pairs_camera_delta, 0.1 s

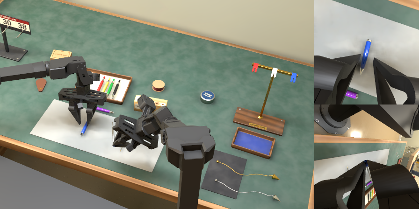R -121 113 1451, -69 34 64, -72 -43 -54, 5. L -238 54 1599, -1 87 49, -97 -13 21, 26. Camera 1220, 6 -70 -72

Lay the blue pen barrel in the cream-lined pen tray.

R: position x=-21 y=-4 z=+8 grip=-4 | L: position x=+3 y=+6 z=+6 rotation rx=+0.2 ry=+0.3 rz=-0.3 grip=+1
